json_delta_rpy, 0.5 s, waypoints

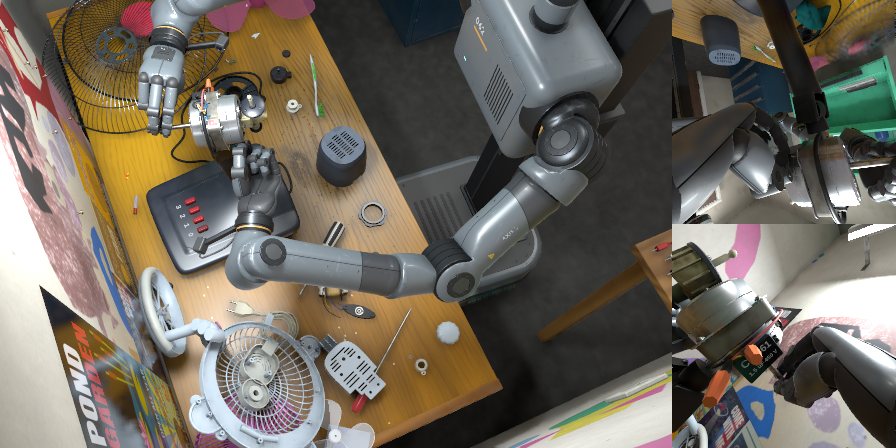R 729 -41 397, 40 71 -58, 16 57 81, 1, tips 16 39 123, 24 56 125, 6 57 124, -14 43 56. L 606 13 375, -5 -81 58, 54 47 69, 0, tips 17 -39 107, 24 -50 108, 6 -45 65, -13 -42 58. Base. Camera 675 587 1384, -16 -35 -93, -94 33 4

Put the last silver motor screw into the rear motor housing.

{"right": {"position": {"x": -1.2, "y": -0.5, "z": 0.5}, "rotation": {"roll": 0.0, "pitch": 0.2, "yaw": 0.0}, "grip": 0.00, "thumb": {"thumb_x": 5.0, "thumb_y": 28.2, "thumb_z": -13.2}, "index": {"index_x": -1.0, "index_y": -15.0, "index_z": -6.9}, "middle": {"middle_x": 0.0, "middle_y": -12.6, "middle_z": -5.7}, "ring": {"ring_x": 0.1, "ring_y": 0.0, "ring_z": -0.1}}, "left": {"position": {"x": 0.9, "y": 2.9, "z": 5.7}, "rotation": {"roll": 1.0, "pitch": 9.9, "yaw": -7.2}, "thumb": {"thumb_x": 1.8, "thumb_y": -2.5, "thumb_z": -0.9}, "index": {"index_x": 0.0, "index_y": 4.0, "index_z": -2.9}, "middle": {"middle_x": 0.0, "middle_y": -0.1, "middle_z": 0.0}, "ring": {"ring_x": 0.1, "ring_y": -0.1, "ring_z": 0.0}}}
